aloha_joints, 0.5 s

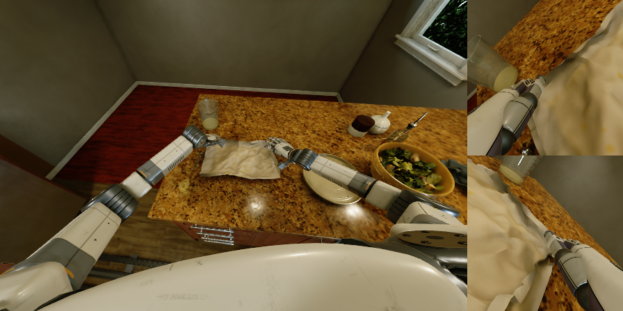R joints 23 53 -50 88 25 -22 37, 581 -312 921, 25 7 -97, 94 23 26, 28, tips 56 104 74, 26 140 101, 4 153 102, -18 145 97, -40 123 85. L joints 47 14 -59 74 30 -62 28, 628 20 967, -6 2 -100, -93 37 7, 29, tips 55 -104 74, 27 -143 97, 5 -153 102, -18 -145 97, -40 -123 85. Torso joints 894. Base. Head -9 53. Camera 123 -13 1597, 59 -9 -80, -16 -99 0
[0.814, 0.251, -1.031, 1.287, 0.531, -1.081, 0.497, 0.31, 0.055, -0.104, 0.074, 0.027, -0.143, 0.097, 0.005, -0.153, 0.102, -0.018, -0.145, 0.097, -0.040, -0.123, 0.085, 0.397, 0.923, -0.872, 1.541, 0.432, -0.385, 0.642, 0.29, 0.056, 0.104, 0.074, 0.026, 0.140, 0.101, 0.004, 0.153, 0.102, -0.018, 0.145, 0.097, -0.040, 0.123, 0.085, 0.894, 0.000, 0.000, 0.000, -0.159, 0.926]

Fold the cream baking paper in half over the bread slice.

[0.790, 0.232, -1.063, 1.232, 0.484, -1.008, 0.536, 0.31, 0.055, -0.104, 0.074, 0.027, -0.143, 0.097, 0.005, -0.153, 0.102, -0.018, -0.145, 0.098, -0.040, -0.123, 0.085, 0.339, 0.849, -0.823, 1.443, 0.339, -0.283, 0.647, 0.29, 0.056, 0.104, 0.075, 0.027, 0.143, 0.097, 0.004, 0.153, 0.102, -0.018, 0.145, 0.098, -0.040, 0.123, 0.085, 0.894, 0.000, 0.000, 0.000, -0.161, 0.926]
